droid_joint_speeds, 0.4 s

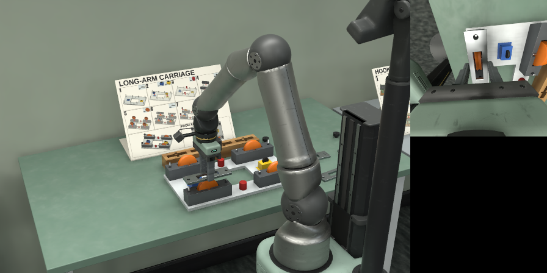R joints 62 13 -15 123 4 44 100, 139 -385 105, 0 0 -100, 0 -100 0, 41. Torso joints 466. Base. Camera 704 950 959, -35 -82 -45, -92 40 -3

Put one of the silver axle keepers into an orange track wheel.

[0.01, 0.12, 0.01, 0.06, 0.06, -0.18, -0.05, 0.71, 0.000, 0.000, 0.000, 0.000]
